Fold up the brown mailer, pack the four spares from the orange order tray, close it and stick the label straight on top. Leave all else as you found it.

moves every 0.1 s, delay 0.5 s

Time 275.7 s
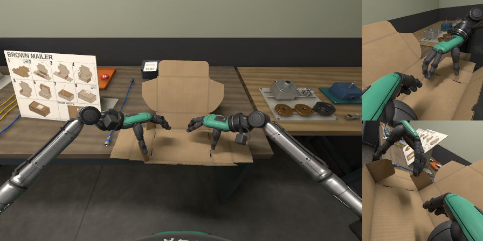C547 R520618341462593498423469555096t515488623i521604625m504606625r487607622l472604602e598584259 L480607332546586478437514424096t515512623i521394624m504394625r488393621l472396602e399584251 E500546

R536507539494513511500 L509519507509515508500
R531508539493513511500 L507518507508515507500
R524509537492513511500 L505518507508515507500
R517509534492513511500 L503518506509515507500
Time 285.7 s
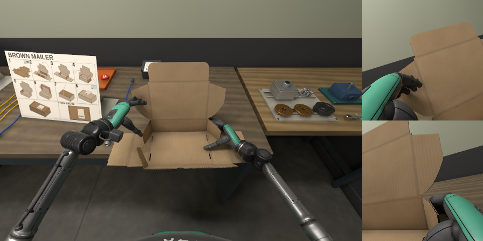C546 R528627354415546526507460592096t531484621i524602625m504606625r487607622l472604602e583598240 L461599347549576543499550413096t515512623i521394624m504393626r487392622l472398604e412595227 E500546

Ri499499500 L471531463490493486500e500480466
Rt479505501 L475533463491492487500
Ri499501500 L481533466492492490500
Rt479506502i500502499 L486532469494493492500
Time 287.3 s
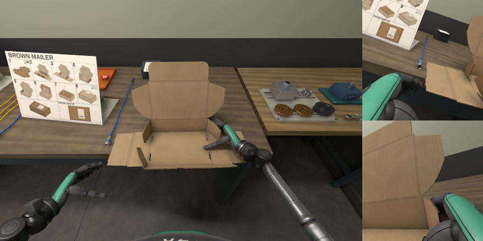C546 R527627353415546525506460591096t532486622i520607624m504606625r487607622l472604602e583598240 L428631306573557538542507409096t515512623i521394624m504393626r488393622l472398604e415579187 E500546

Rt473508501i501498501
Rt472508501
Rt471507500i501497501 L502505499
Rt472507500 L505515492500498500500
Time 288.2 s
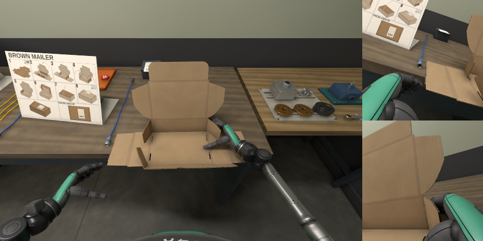C546 R527627353415546526506460592096t530488623i521606624m504606625r487607622l472604602e583598240 L429633305573557538542507410096t515512623i521394624m504393626r488393622l472398604e415579187 E500546

L509480514501500501500
L505471507502501503500i500501501
Rt469508498 L503466505503505504500e478485497
Rt468507498 L504466506503509505500
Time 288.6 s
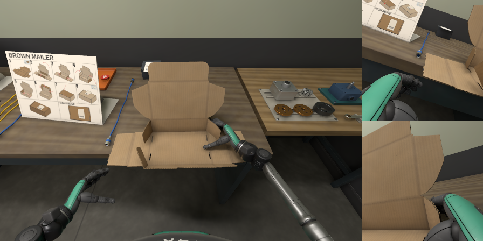C546 R527627354415546526506461592096t528488623i521606624m504606625r487607622l472604602e584598240 L434640304571557541546507411096t515512623i521394624m504393626r488393622l472398604e423582187 E500546

L506469509503514507500i501500500
L509472512504516508500
Rt469507498 L511476513505516509500i501498499
Rt470506498 L514480513507515509500
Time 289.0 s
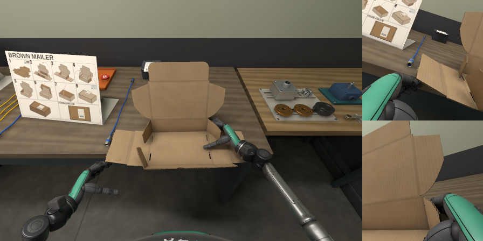C546 R527627353415545526507461592096t528488623i521606624m504606625r487607622l472604602e584598240 L438631309570558542544510411096t515512623i521395624m504393626r488393622l472398604e417580188 E500546

L517483513509514509500i501498499
L520487511511511509500
Rt471506498 L521491507512507510500i501499500
L521494503514502510500i501499500
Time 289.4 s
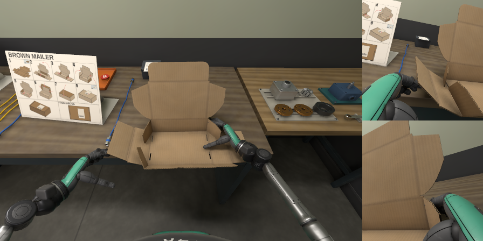C546 R527627353415545526507461592096t528488623i521606624m504606625r487607622l472604602e584598240 L441618311571563531524519405096t515512623i521396625m504393626r488393622l472398604e407576191 E500546

Ri502498501 L522497500515499510500i501501500
Rt471506499 L524500498515496510500i501502500
Rt473505499 L526501496514494510500i501503501
L528501497513492511500i501506502
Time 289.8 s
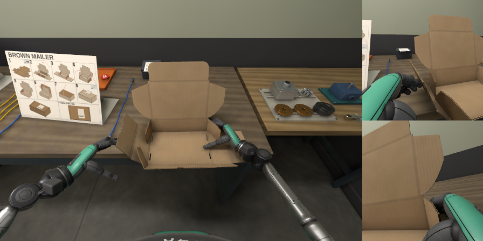C546 R527627353415545526507461592096t528488623i521606624m504606625r487607622l472604602e584598240 L448612315567569528504534406096t515512623i521394624m504393626r488393622l472398604e402577197 E500546

Rt475505499 L530502500510491512500i501508503
L529502507506491512500
Rt475504499 L524501517502492511500i500506502
Rt476504499 L518499526498495508500i500502500
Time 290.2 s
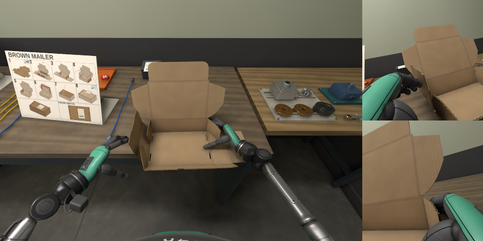C546 R527627353415546526507461592096t528487623i521606624m504606625r487607622l472604602e584598240 L457611315554571545500554416096t515512623i521395624m504393626r488393622l472398604e408579194 E500546

L513499533493502505500e535522533
Rt478503500 L510501534490507503500i501498499e501526543
Rt478503499 L508503530488511502500i501500501e480525546
Rt480501499 L508505522488511502500t501498501e473520543
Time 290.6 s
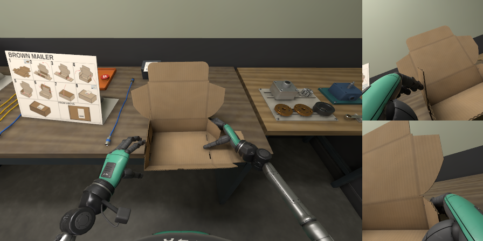C546 R527627354415546526507460592096t529488623i522606624m504606625r487607622l472604602e584598240 L467611317535572560501564423096t515512623i521402626m504393626r488393622l472398604e435586187 E500546

L507505515489509503500t502496502e472513535
Rt481500499 L505506509491506503500i502499499e478507524
Rt477500499i502496502 Lt502494502i502498499e487503512
Rt480500499 Lt501494503i502497499
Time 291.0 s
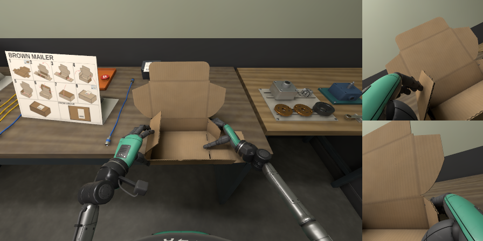C546 R528627354415546527507460591096t530489623i521607624m504606625r487607622l472604602e583598240 L472610328532579552494557418096t514515622i520402626m504393626r488393622l472398603e451594198 E500546

Rt481499498 Lt501493502i501500500
Rt482499498
Rt483499498 Lt501493502i500502501
Lt500493502i500503501
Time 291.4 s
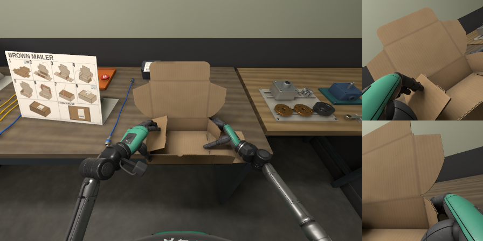C546 R528627354415546527507460591096t530489623i521607624m504606625r487607622l472604602e583598240 L475612332534586537482545412096t515516622i521402626m504393626r488393622l472398603e441600212 E500546

Ri501496501
Rt482500499 Li500501500
Lt500493503
Rt482501500
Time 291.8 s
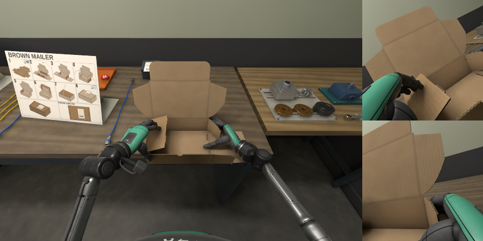C546 R528627354415546527507459591096t531489622i521606624m504606625r487607622l472604602e583598240 L475612332534586537482545412096t516514622i522400626m504393626r488393622l472398603e440600213 E500546

Lt501492502
Rt483502500i502497501
Li500501500
Ri502496501
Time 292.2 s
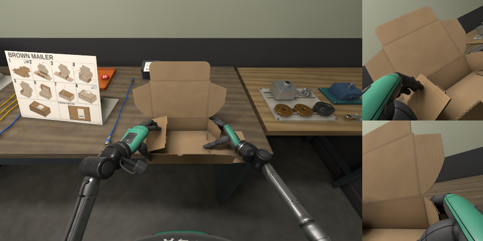C546 R527627354415545527507459591096t531489622i521605624m504606625r487607622l472604602e582598240 L475612332534586537482545412096t515513623i521401626m504393626r488393622l472397603e440600213 E500546

Ri501494502 Lt501495501
Ri501493502 Li499502501
Ri501492502 Li499503501
Ri501491502 Lt500496501i500504501
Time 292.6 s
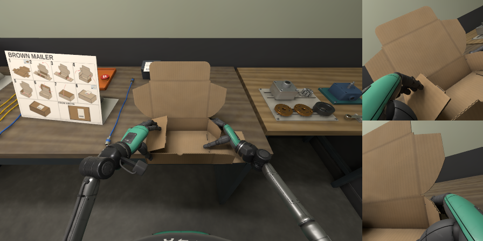C546 R527627354415546527507459591096t531490622i521605624m504606625r487607622l472604602e583598240 L475612332534586537482545412096t515511623i521400626m504393626r488393622l472397603e440600213 E500546

Ri501491502 Lt500497500
Ri501490503
Ri500489503 Li500504501
hold
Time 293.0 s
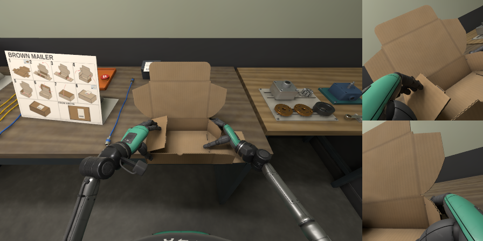C546 R527627354415546527507459591096t531490622i521604624m504606625r487607622l472604602e582598240 L475612332534586537482545412096t515511623i521400626m504393626r488393622l472397603e440600213 E500546

Ri500494501
Rt483501500
Ri500496501 Li500503501
L500502502499501501500
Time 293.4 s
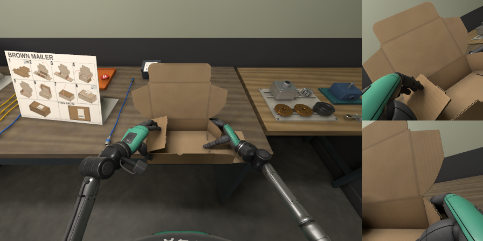C546 R527627354415546527507459591096t531489622i521599626m504606625r487607622l472604602e582598240 L475612332534586537482545412096t516511623i521401626m504393626r488393622l472397603e440600213 E500546

L500504506496504503500t499497501i499502500e486502515
Ri500496501 L501506509493507505500e475503526
Rt483500499 L500508510491509507500t498497501i499500500e474502533
Ri501496500 L498508508491511509500i500499500
Ri501496500 L495506502494514510500t496496501
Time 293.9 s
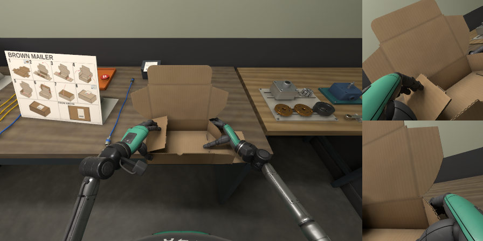C546 R527627354415546527507459591096t531489622i521597626m504606625r487607622l472604602e582598240 L475612332534586537482545412096t516511622i521401626m504393626r488393622l472397603e440600213 E500546

Rt482499499i501497500 L494504497497516510500
L493502496498517509500t494496501m500503501
Ri501498501 L492501498499517508500t494496500m500505501
Ri501497501 L492501500501517507500i501501500
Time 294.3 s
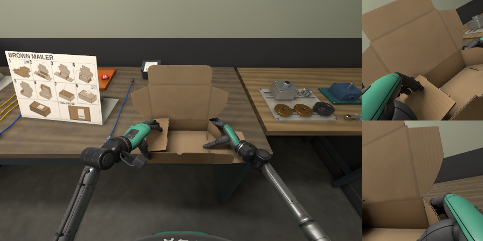C546 R527627354415546527507459591096t531490623i520598626m504606625r487607622l472604602e582598240 L475614334531591527472536411096t518512622i520403626m504393626r488393622l472396603e432601222 E500546

L494501501501517506500t499500500m500506500
Rt482498499i501495501 L495501501501515505500t502504500
L496501501500511504500t503505500
L498501501499506502500m500504501
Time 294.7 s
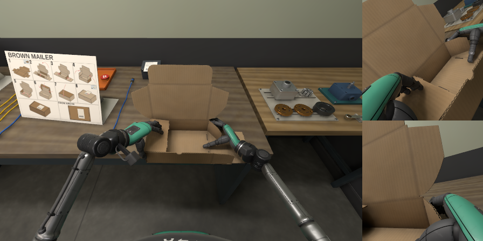C546 R527627354415546527507459591096t532491623i521597626m504606625r487607622l472604602e582598240 L473615333523596517450526418096t517511623i520400626m504390625r488392621l472396603e422600230 E500546

Ri500495501 Li500503501
hold
Li500503501m500503501
Rt482498498 L499502501499502501500t500497501i500507501m500506501r500503500l500503502
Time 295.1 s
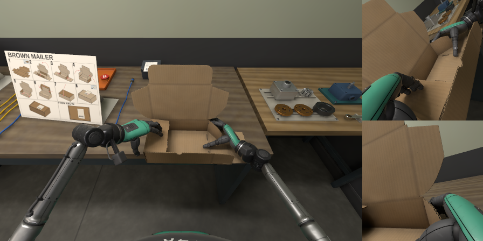C547 R527627354415546527507459591096t532490623i521597626m504606625r487607622l472604602e582598239 L470615333517597515430523432096t513509623i521400625m504393625r488393622l472396603e414596236 E500546

Rt482497498 L499502504499508501500t500491501i500509500m500510500r500509500l500507504
L499501508498513502500t500489501i500510499m500512500r500512500l500510505
Rt482498499 L499501512498514502500t500489500i500509499m500512500r500512500l500510504
Ri501495501 L499501513498513502500t500488500i500510500m500513501r500512500l500510503
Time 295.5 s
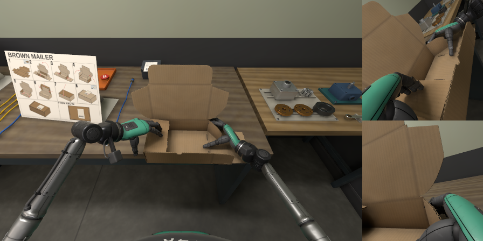C547 R527627354415546527507459591096t532490623i521596626m504606625r487607622l472604602e582598239 L470615333517598514426522436096t515512623i521400626m504394625r488393622l472396603e413595238 E500546

Rt482499499 L500503512498513502500t500487500i500512500m500513500r500512500l500510502
L500503512499513503500t500486500i500511500m500512500r500512500l500509501
L500505512500512503500t500488500i500505500m500512500r500511500l500505500
Rt482498499 L500506512502512503500t500496500i500504500m499511500r500505500l500504500
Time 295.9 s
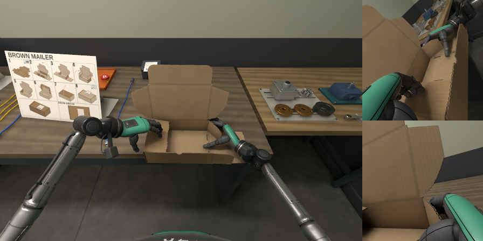C546 R527627354415546527507459591096t531489622i520596626m504606625r487607622l472604602e582598240 L470614335516598511419520446082t515503624i521409626m504402625r488403622l472404607e411594242 E500546

L500507511503512504500t500497500m499505500r499505500l500504500
L500507511503512504500t500501500i500501500m499500500r499500500l500505500
L500508510503512503500t500494500i500503500m499500500r500501500l500504500
L501508510503512503500r500501500
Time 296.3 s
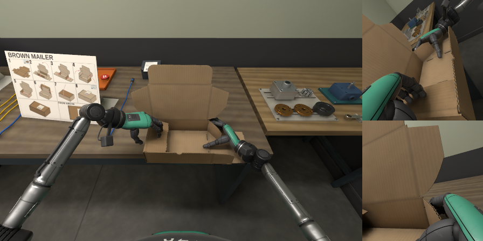C546 R527627354415546527507459591096t532490622i521596626m504606625r487607622l472604602e582598240 L470615340515599507409517462055t515488624i521422625m505414625r488417622l472417610e411592253 E500546

L500509510504512503500t500494499i499505499m500502500l500503500
Rt482497498 L500509509504511503500t500495499i499506499m501504500l500504500
L500509507504507503500t500503500i499500500l500498500
L500509505505502503500m500503500
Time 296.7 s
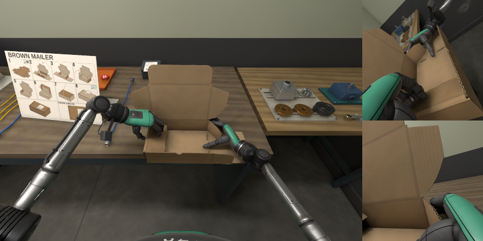C546 R527627354415546527507459591096t532490623i521596626m504606625r487607622l472604602e582598240 L470617344512599509403513479048t515484624i521423626m504419625r487422622l472422609e412589260 E500546

L500509504505500502500i500497500
L500509503504500502500
L501509502504499502500
Rt482497498 L501509501505499502500i500501500
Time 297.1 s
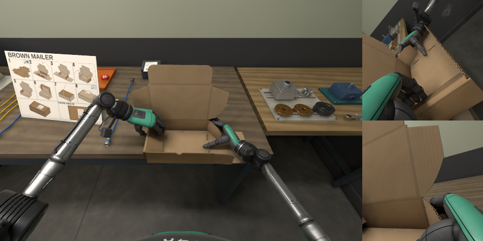C547 R527627354415546527507459591096t532490622i521596626m504606625r487607622l472604602e582598239 L470620347510599513401510496038t515477624i521426625m504422625r487423622l472426609e414588266 E500546

L501508500505500503500
L502506500504500502500i500502500
L501504500502500501500
Li501503500
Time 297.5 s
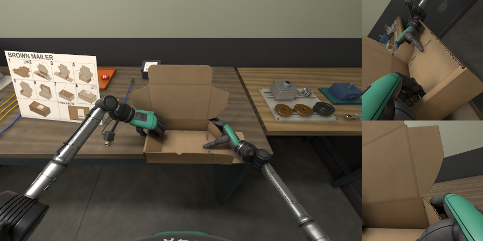C546 R527627354415546527507459591096t531489622i521596626m504606625r487607622l472604602e582598239 L470624349507598520400507498043t515482624i521423625m504424625r487423622l472422609e415588265 E500546

L500501501
Rt482498499
Rt482499499
Li500502501
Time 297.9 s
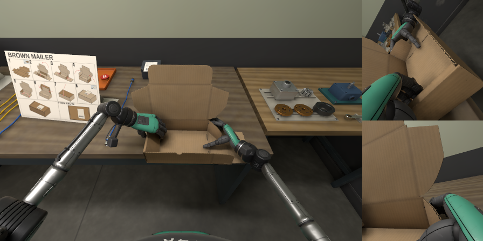C547 R527627354415545527507459591096t531489622i521596626m504606625r487607622l472604602e582598239 L471626349504597526400504497043t515482624i521423625m504424625r487423622l472422609e414589263 E500546

Rt482499499 L501501500t500496500i499500500m500504500r500505500l500504500
L503502500m500505500
L504503501500500501500t500496500r500505500l500504500
L502502501500500502500t500501500m501500500r500504500l500504500
L500501501500500502500t501488498i500506499m500501499
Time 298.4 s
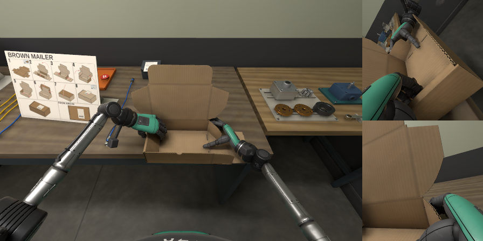C547 R527627354415546527507459591096t532489622i521596626m504606625r487607622l472604602e582598239 L471627349504597526400504497043t515482624i522424625m504424625r487423622l472422609e414589263 E500546

L499501501500500502500t502474493i500513497m500505498
L499501501500500502500t504463487i500519495m500510497
L500500501500500502500t503467488i500516496
L502499500500500502500t503468487i500513497m500508498r500503500l500503500
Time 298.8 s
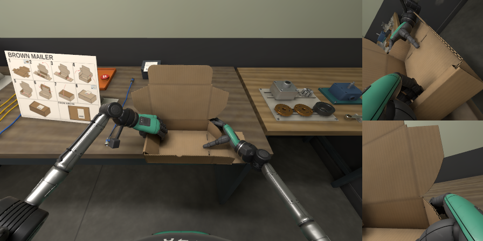C547 R527627354415546527507459591096t532489622i521596626m504606625r487607622l472604602e582598239 L472627349503597526400503497039t515480624i521424625m504428625r487428622l473426609e415589263 E500546

Rt482499499 L504498500500500502500i500510498m500506499r500505500l500505500
L504497500499501502500t503474489i499510498m500505500r500506500l500506500
L503497500499501502500t503473489i499511498m500505500r500505500l500505500
L502497500500500502500t503472488i499512497m500506499r500504500l500505500
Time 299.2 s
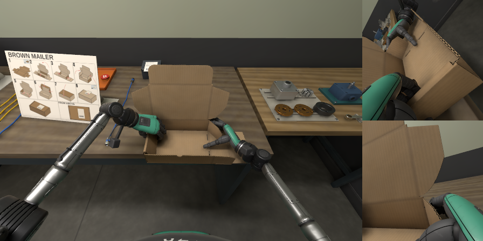C547 R528627354415546527507459591096t531489622i521596626m504606625r487607622l472604602e583598239 L470628349499597526400500497020t516470623i521436623m504434623r487431622l473429609e415589263 E500546

L502497500t504471487i500513496m500507498r500504500l500504500
L501497500t504470487i500514495m501509498r500504500l500504500
Rt482498499 L500498501i500514495
Ri501496501 L499498501m501508497r501506498
